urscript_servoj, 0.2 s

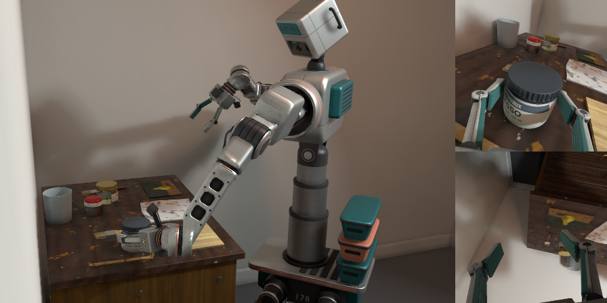R joints 77 19 -68 120 -164 110 171, 524 35 1101, 55 38 -75, -80 50 -34, 106. L joints 48 92 -114 57 13 93 -166, 369 747 905, 83 -48 -29, -50 -87 0, 97. Torso joints 325. Camera -425 1910 1547, 38 -89 -26, -91 -40 2
servoj([1.3509, 0.3261, -1.1829, 2.0995, -2.8630, 1.9196, 2.9860]) # right
rq_move(68) # right
servoj([0.8320, 1.6046, -1.9972, 0.9904, 0.2267, 1.6275, -2.8938]) # left
rq_move(84) # left
set_torso([0.325])

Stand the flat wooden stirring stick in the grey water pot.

servoj([1.3509, 0.3270, -1.1827, 2.1006, -2.8630, 1.9199, 2.9862]) # right
servoj([0.8226, 1.7057, -1.9698, 1.0388, 0.1901, 1.6278, -2.8468]) # left
rq_move(100) # left
